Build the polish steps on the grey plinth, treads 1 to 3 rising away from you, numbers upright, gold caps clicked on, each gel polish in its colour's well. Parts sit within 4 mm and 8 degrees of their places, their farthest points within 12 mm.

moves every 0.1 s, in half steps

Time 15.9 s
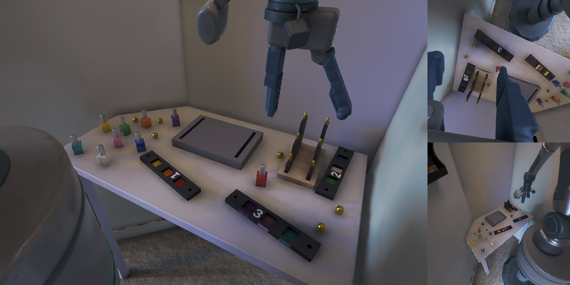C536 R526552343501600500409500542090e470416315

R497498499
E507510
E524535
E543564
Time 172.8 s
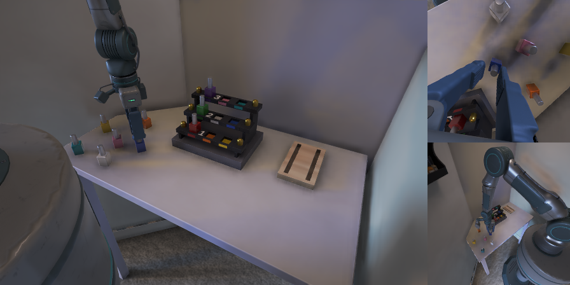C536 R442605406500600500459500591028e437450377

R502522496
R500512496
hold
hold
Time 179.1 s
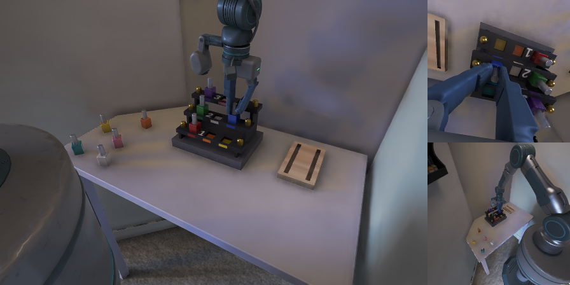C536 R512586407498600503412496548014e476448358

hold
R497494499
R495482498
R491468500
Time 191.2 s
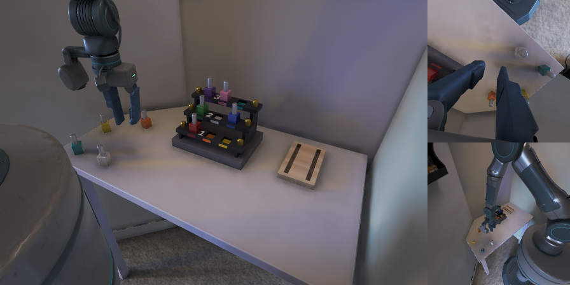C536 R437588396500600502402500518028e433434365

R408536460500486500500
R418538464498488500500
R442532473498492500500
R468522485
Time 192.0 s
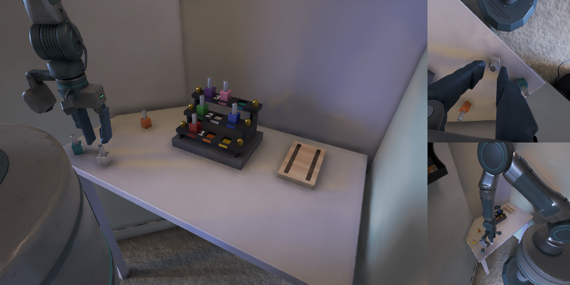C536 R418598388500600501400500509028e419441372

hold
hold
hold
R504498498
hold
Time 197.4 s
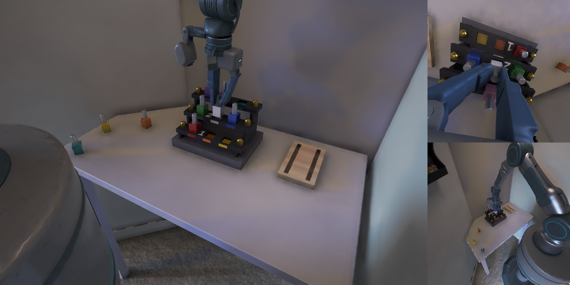C536 R501583413496600503413495549014e470445360

hold
hold
hold
R497500499502502499500
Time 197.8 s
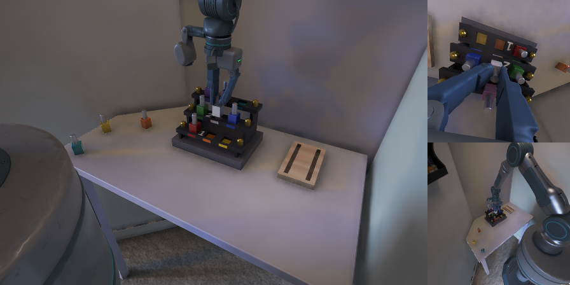C536 R501583413496600503413495549014e470445361

R497504499503504501500
R497508499501504502500
R499510498
R499510498
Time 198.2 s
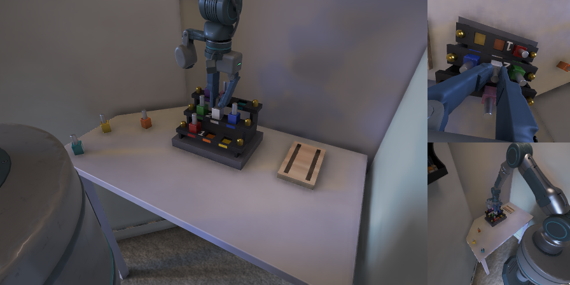C536 R501585413496600503414494551014e470446361

R499508498
R497506499
R497504499
hold
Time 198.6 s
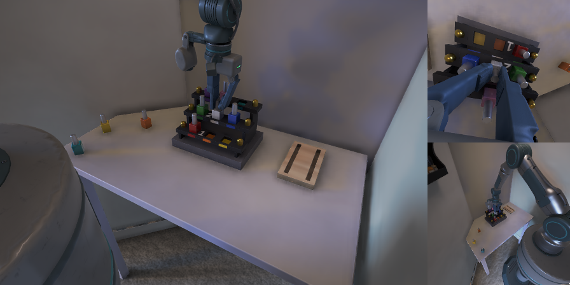C536 R501586413496600503414495551014e471447362

hold
R499498498
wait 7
R499498498500500500511
hold
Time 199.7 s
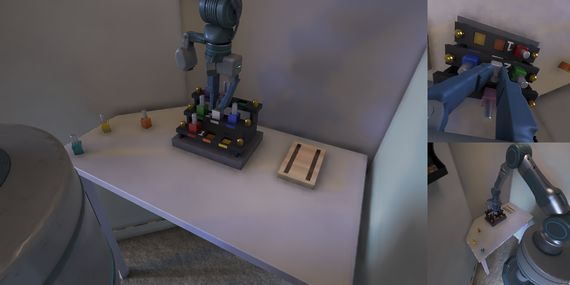C536 R501586413496600503414495551017e471447362

hold
hold
R497496499
R496484500
R493470500
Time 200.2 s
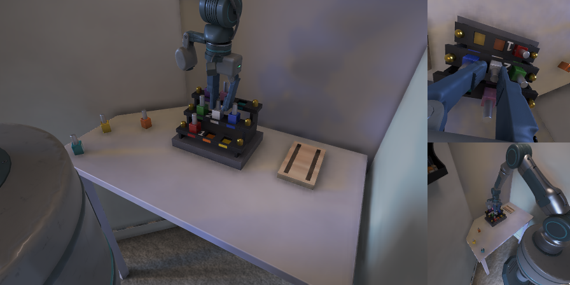C536 R501585413496600503414494551025e470447361

R489458502502494499500
R486454504502488499500
R461464513501468497500
R431476523501446497500
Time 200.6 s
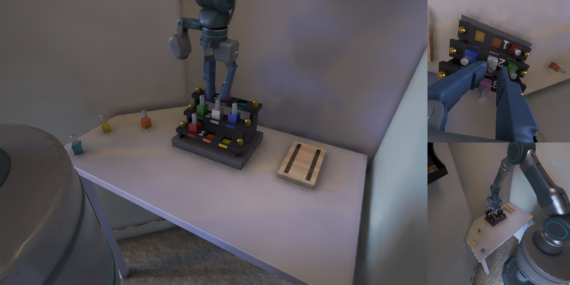C536 R497577414496600504409495540025e466441359

R404490531500434496500
R395498532501430496500
R392502533500430498500
R393504534500432498500
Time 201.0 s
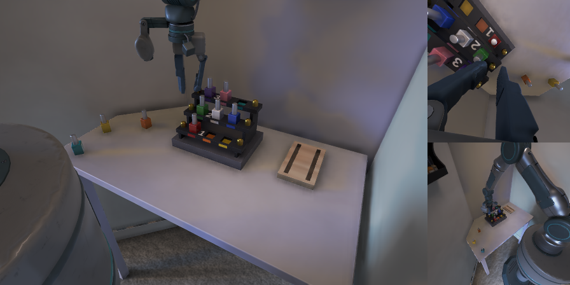C536 R478577420498600503400498497025e454439364

R394506535500432498500
R394508534500432498500
R399514532500432500500
R409522530500432500500
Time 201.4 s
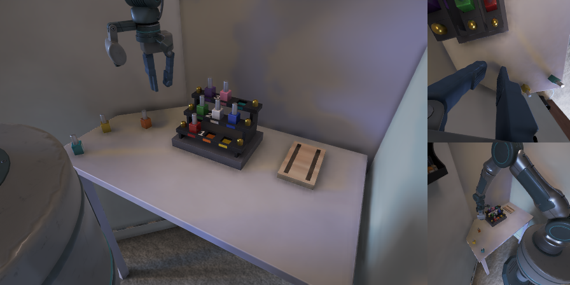C536 R456579428499600501414500449025e441441370

R428530524500444500500
R449536516500460500500
R463552510500478500500
R471566508
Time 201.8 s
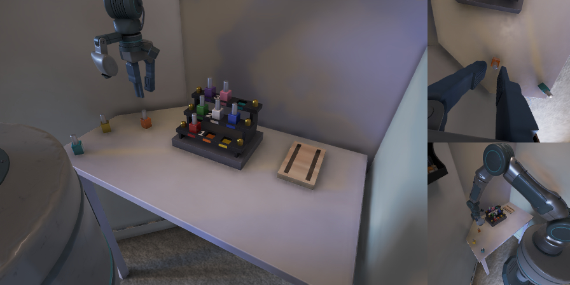C536 R441588433500600500439500420025e434448376

R481558505
R492538499
R499516498
R500508497
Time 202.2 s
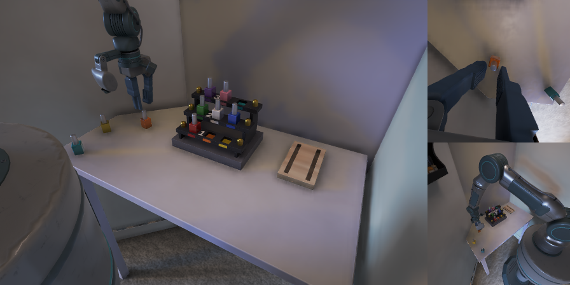C536 R438598434500600500439500420025e432455381

hold
hold
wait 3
R503496498
R505496496
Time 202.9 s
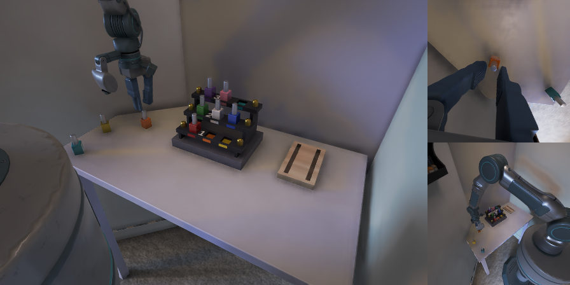C536 R438598434500600501439500420025e433455381

hold
hold
hold
R502510499
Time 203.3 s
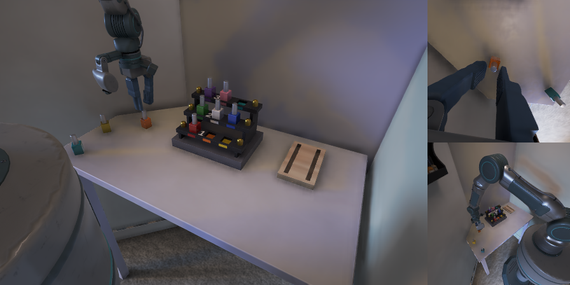C536 R438598434500600501439500421025e433455381

R502524499
R502536499
R502538499
R502532499
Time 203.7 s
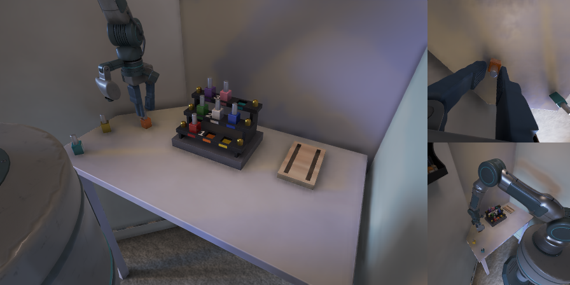C536 R439605435500600500439500421025e433461383

R502522499
R500510497
hold
hold
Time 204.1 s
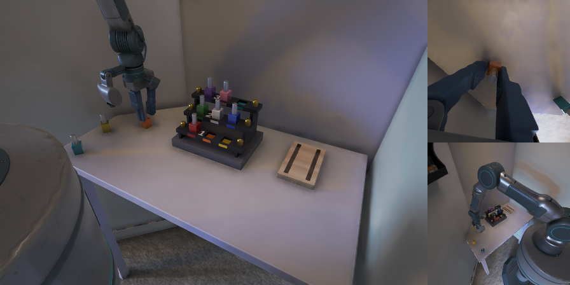C536 R439609435500600501439500421025e433463385

R500496497500500500484
hold
hold
hold
